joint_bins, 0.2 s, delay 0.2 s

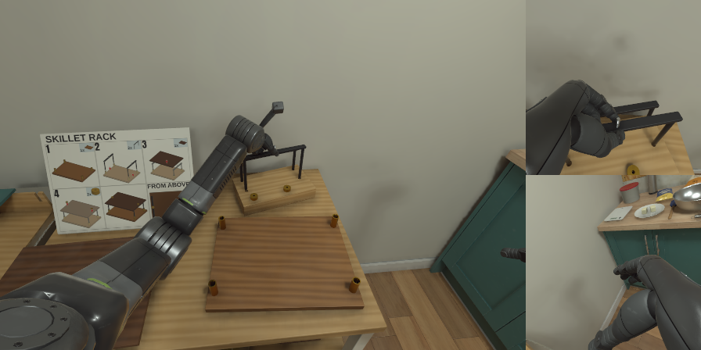R joints 24 12 3 129 14 -90 70, 511 -223 785, 57 58 -58, 71 -70 0, 96, tips 15 -12 123, 21 106 124, 4 106 125, -13 107 122, -28 104 102. L joints 44 27 -14 80 14 -71 74, 670 346 694, 50 -36 -79, -59 -81 0, 2, tips 15 -35 124, 17 -60 125, 6 -44 64, -10 -41 57, -21 -40 52. Torso joints 370. Base. Head 30 38. Camera 69 44 1134, 68 39 -62, 49 -87 0

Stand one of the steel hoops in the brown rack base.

128 128 128 128 128 128 128 255 128 128 128 128 128 128 128 128 128 128 128 128 128 128 128 117 147 137 144 174 129 94 0 128 128 128 128 128 128 128 128 128 128 127 127 128 127 127 128 128 128 128 128 128
